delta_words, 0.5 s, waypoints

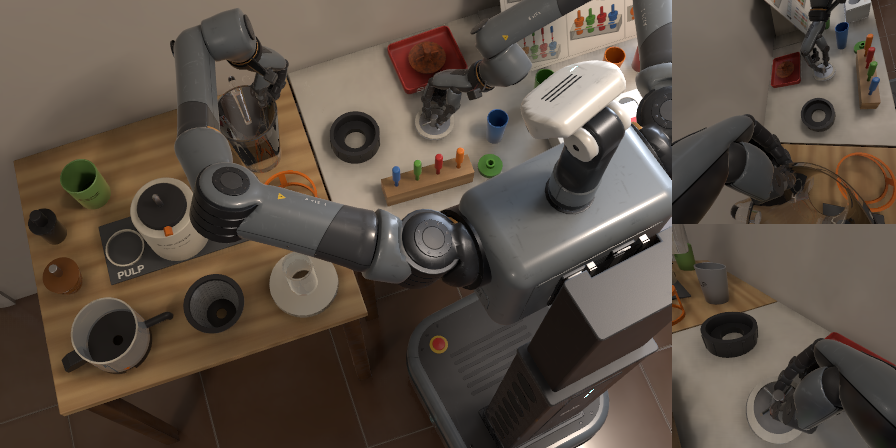R 88 1587 878, -26 89 -38, -71 9 70, 2, tips 17 34 124, 25 61 125, 6 44 73, -13 40 64. L -245 1353 797, -24 91 -34, -52 -41 -75, 0, tips 17 -41 123, 24 -56 124, 6 -56 124, -13 -51 121. Base. Camera 1629, -8 93 37, 100 8 0

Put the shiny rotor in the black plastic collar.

R right 1 up 34 near 1 tipaway 0 close 2t501507498i500494498m500500495r500500496 L right 1 up 2 ccw 1 open 1t505473487i498519491m500514492r500500500 B500500500
